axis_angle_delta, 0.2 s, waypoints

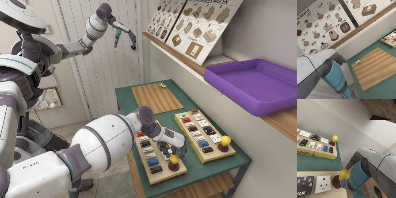R 661 -498 127, 10 -6 -99, 86 -49 12, 22, tips 22 29 153, 23 87 155, 8 56 87. L 610 330 412, 0 0 -100, -100 0 0, 119, tips 22 14 152, 30 -130 154, 6 -130 154. Base. Camera 431 -898 727, 23 80 -55, 96 -29 -2

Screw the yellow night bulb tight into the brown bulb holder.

right position: 0.0 0.0 0.0; rotation: -0.28 -0.84 -0.46 0.1; gripper: 2.8; thumb: -0.2 -0.4 0.0; index: 0.2 0.4 0.0; middle: 0.0 0.0 -0.1
left position: 0.0 0.0 0.0
base: 0.0 0.0 0.0
